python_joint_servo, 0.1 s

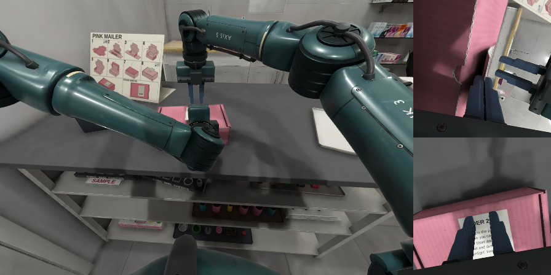R joints 111 2 -105 45 -70 89 43, 605 -36 104, 14 0 -99, -4 -100 -1, 21. L joints 114 6 -113 116 -145 90 29, 500 -33 90, 95 -3 -31, 31 -1 95, 0. Torso joints 252. Camera 114 -11 331, 77 -10 -63, -12 -99 0
right.servo_j([1.939, 0.034, -1.830, 0.785, -1.230, 1.562, 0.758])
right.gripper.move(0.021)
left.servo_j([1.998, 0.098, -1.969, 2.019, -2.522, 1.565, 0.503])
left.gripper.move(0.000)
torso.move(0.252)

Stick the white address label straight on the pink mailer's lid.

right.servo_j([1.923, 0.046, -1.837, 0.817, -1.239, 1.536, 0.774])
right.gripper.move(0.035)
